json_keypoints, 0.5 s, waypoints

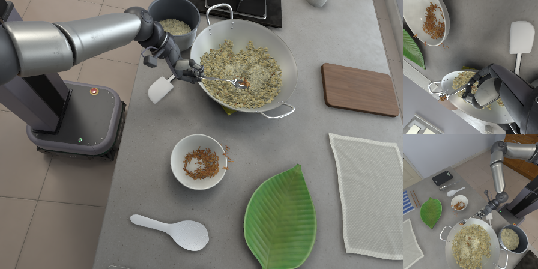R 606 -166 151, 99 -13 -3, -2 1 -100, 0, tips 14 32 90, 16 42 91, 5 38 52, -8 37 47. Camera 548 -543 682, 11 37 -92, 98 9 15
{"arm": {"points": [486.9, -149.9, 154.1, 606.1, -165.7, 161.0, 605.6, -165.5, 141.0], "thumb": [14.4, 31.8, 90.2], "index": [16.2, 42.0, 91.3], "middle": [5.5, 38.4, 52.2], "ring": [-8.3, 36.7, 46.6]}}

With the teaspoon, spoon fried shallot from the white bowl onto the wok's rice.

{"arm": {"points": [523.2, -111.4, 201.8, 637.4, -98.3, 165.8, 630.6, -103.9, 147.8], "thumb": [16.3, 39.7, 85.5], "index": [17.6, 34.9, 87.1], "ring": [-8.3, 36.2, 47.0]}}
